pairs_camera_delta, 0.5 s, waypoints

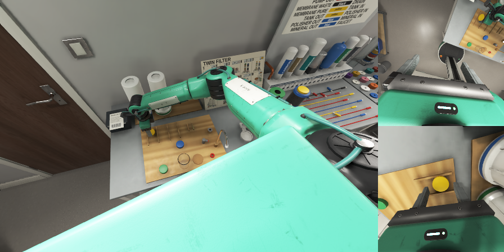R -225 19 817, 1 55 84, -23 -81 53, 64. L -419 13 230, 0 55 84, 90 -36 24, 110. Base. Head -25 57. Camera 749, 0 -55 -84

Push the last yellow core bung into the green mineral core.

R: position x=-1 y=+12 z=+17 rotation rx=-0.1 ry=-0.4 rz=+0.2 grip=-40 | L: position x=+0 y=+0 z=+0 | base forward=+0 left=+0 turn_left=+0.0 | head pan=+0.1 tilt=-0.1
